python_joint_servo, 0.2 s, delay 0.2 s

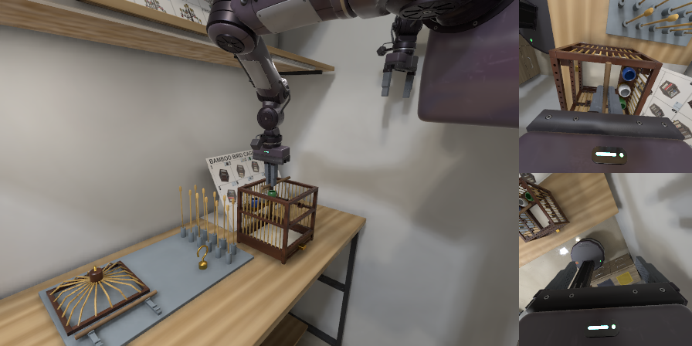R joints -17 139 23 111 -68 42 138, 439 -314 528, 0 0 -100, 0 -100 0, 110. L joints 88 23 -112 76 -62 4 -102, 550 101 235, 4 -9 -100, 92 39 0, 9. Torso joints 944. Base. Camera -112 544 487, 83 -50 -27, -51 -86 4
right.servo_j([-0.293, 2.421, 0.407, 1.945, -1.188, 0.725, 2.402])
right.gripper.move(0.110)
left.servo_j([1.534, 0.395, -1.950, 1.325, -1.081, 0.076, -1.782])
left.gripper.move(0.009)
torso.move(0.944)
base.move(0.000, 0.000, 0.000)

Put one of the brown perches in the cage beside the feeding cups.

right.servo_j([-0.292, 2.420, 0.407, 1.945, -1.188, 0.725, 2.401])
left.servo_j([1.526, 0.382, -1.956, 1.306, -1.067, 0.082, -1.811])
left.gripper.move(0.006)
